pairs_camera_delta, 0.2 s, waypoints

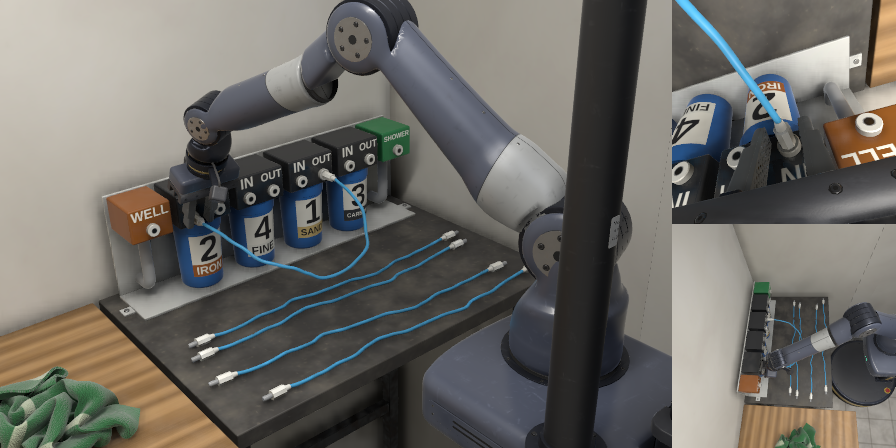R -242 -12 1399, -21 69 69, -79 29 -54, 29. Base. Camera 1557, -4 -90 -43

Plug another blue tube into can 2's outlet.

position x=+2 y=-7 z=-6 rotation rx=+0.5 ry=-0.3 rz=+0.3 | base forward=+0 left=+0 turn_left=+0.0
